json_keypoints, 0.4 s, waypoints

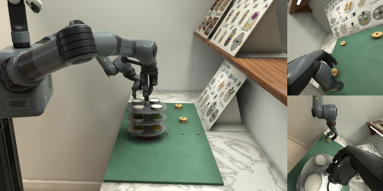R 539 -31 218, -1 0 -100, 36 93 0, 40, tips 17 18 124, 26 75 124, 6 75 125, -13 40 66. L 555 264 102, 0 0 -100, -87 -50 0, 56, tips 17 -10 124, 27 -82 125, 6 -83 124, -13 -41 66. Base. Camera 343 -1139 561, 15 94 -31, 99 -16 0
{"right": {"points": [539.4, -30.9, 337.8, 528.0, -58.7, 217.8, 549.6, -2.4, 217.8], "thumb": [16.6, 18.4, 123.7], "index": [26.1, 75.0, 124.5], "middle": [5.6, 75.3, 124.5], "ring": [-13.1, 40.3, 66.4]}, "left": {"points": [555.8, 264.6, 221.5, 522.4, 245.3, 101.7, 588.3, 283.3, 101.4], "thumb": [16.6, -10.1, 123.5], "index": [26.8, -82.4, 124.5], "middle": [5.6, -82.9, 124.5], "ring": [-13.1, -40.6, 66.3]}, "base": [0.0, 0.0, 0.000]}

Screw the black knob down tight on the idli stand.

{"right": {"points": [540.9, -32.4, 338.0, 552.5, -59.2, 217.8, 526.7, -4.8, 218.2], "thumb": [16.7, 18.5, 123.7], "index": [25.9, 74.6, 124.4], "middle": [5.6, 75.4, 124.5], "ring": [-13.2, 40.3, 66.5]}, "left": {"points": [556.2, 264.7, 221.3, 522.6, 245.3, 101.5, 588.7, 283.4, 101.1], "thumb": [16.8, -9.6, 123.5], "index": [26.4, -82.3, 124.5], "middle": [5.6, -83.3, 124.5], "ring": [-13.2, -40.6, 66.4]}, "base": [0.2, 0.0, 0.000]}
